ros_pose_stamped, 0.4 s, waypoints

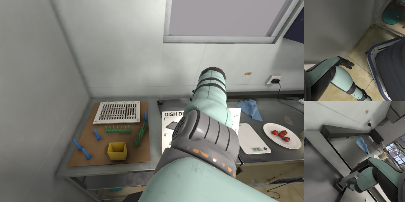R 20 -818 881, 0 0 -100, -75 -66 0, 16, tips 13 24 104, 18 52 105, 4 53 105. L 86 275 538, -56 -40 -73, -67 -29 68, 81, tips 13 10 103, 18 -89 104, 3 -90 105. Base. Head -59 40. Camera 49 -75 1495, 38 -65 -66, -86 -52 2
right_pose: {position: {x: 0.0196, y: -0.8176, z: 0.8808}, orientation: {x: 0.912, y: -0.410, z: 0.003, w: 0.000}}
right_gripper: {position: 0.0156}
right_thumb: {thumb_x: 0.0130, thumb_y: 0.0244, thumb_z: 0.1044}
right_index: {index_x: 0.0180, index_y: 0.0522, index_z: 0.1055}
right_middle: {middle_x: 0.0036, middle_y: 0.0528, middle_z: 0.1054}
left_pose: {position: {x: 0.0857, y: 0.2749, z: 0.5376}, orientation: {x: 0.789, y: -0.490, z: -0.145, w: 0.341}}
left_gripper: {position: 0.0806}
left_thumb: {thumb_x: 0.0128, thumb_y: 0.0104, thumb_z: 0.1033}
left_index: {index_x: 0.0178, index_y: -0.0890, index_z: 0.1043}
left_middle: {middle_x: 0.0034, middle_y: -0.0895, middle_z: 0.1052}
base: {forward: 0.0000, left: 0.0000, turn_left: 0.000}
head: {pan: -1.027, tilt: 0.703}

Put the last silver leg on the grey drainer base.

right_pose: {position: {x: 0.0197, y: -0.8176, z: 0.8642}, orientation: {x: 0.912, y: -0.410, z: 0.001, w: 0.001}}
right_gripper: {position: 0.0007}
right_thumb: {thumb_x: 0.0139, thumb_y: 0.0352, thumb_z: 0.1014}
right_index: {index_x: 0.0169, index_y: 0.0449, index_z: 0.1025}
right_middle: {middle_x: 0.0040, middle_y: 0.0484, middle_z: 0.1035}
left_pose: {position: {x: 0.0858, y: 0.2750, z: 0.5377}, orientation: {x: 0.789, y: -0.489, z: -0.146, w: 0.341}}
left_thumb: {thumb_x: 0.0127, thumb_y: 0.0104, thumb_z: 0.1033}
head: {pan: -1.025, tilt: 0.702}
